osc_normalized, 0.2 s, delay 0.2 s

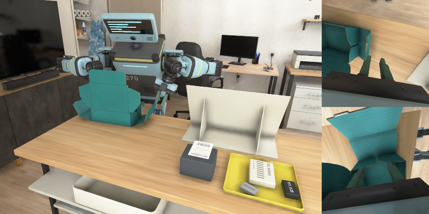R 520 -108 885, 1 0 -100, -100 4 -1, 63. L 524 259 926, 8 -31 -95, 14 95 -29, 26. Base. Camera 1619 528 1350, -90 -22 -37, -24 97 1

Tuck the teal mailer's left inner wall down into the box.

[0.000, 0.000, 0.000, 0.000, 0.000, 0.000, -0.14, 0.015, -0.085, -0.199, -0.264, -0.045, -0.035, 0.53, 0.000, 0.000, 0.000]
